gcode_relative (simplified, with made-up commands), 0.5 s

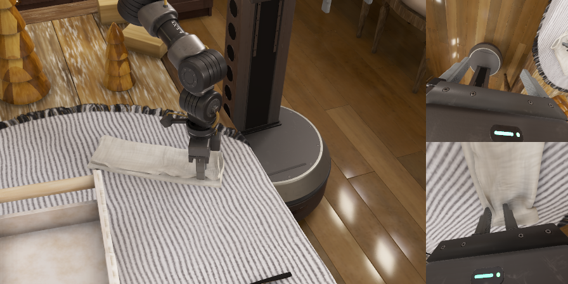R 541 -499 24, 5 1 -100, -87 49 -3, 26. L 448 -90 352, 0 0 -100, 0 -100 0, 110. Camera 1446 -900 1037, -66 31 -68, 40 92 3

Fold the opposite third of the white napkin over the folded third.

T1 G91 G1 X37.9 Y-10.8 Z3.7 A-4.6 B-5.4 C2.7 S25.9
